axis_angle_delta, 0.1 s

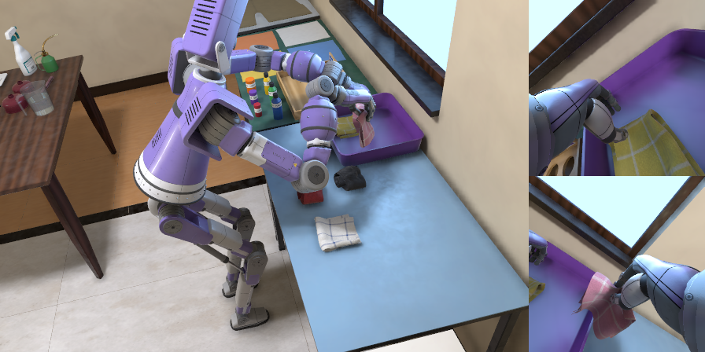R 573 -86 978, 31 -3 -95, 95 -8 31, 0, tips 16 42 123, 21 55 127, 4 52 124, -13 47 122. L 671 143 831, 5 -1 -100, -100 8 -5, 39, tips 15 -20 125, 21 -74 125, 4 -74 126, -13 -75 122. Base. Camera -12 -1253 1876, 13 74 -66, 95 -28 -13

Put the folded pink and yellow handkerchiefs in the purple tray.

right position: 0.0 0.0 0.0; thumb: 0.0 0.9 -0.3; index: -0.1 -1.1 -0.4; middle: 0.1 -0.1 -0.1; ring: 0.0 0.0 0.0
left position: -0.1 0.0 0.7; rotation: -0.28 -0.94 -0.17 0.2; gripper: 3.9; thumb: 0.0 0.0 0.0; index: 0.0 0.0 0.0; middle: 0.0 0.0 0.0; ring: 0.0 0.0 0.0
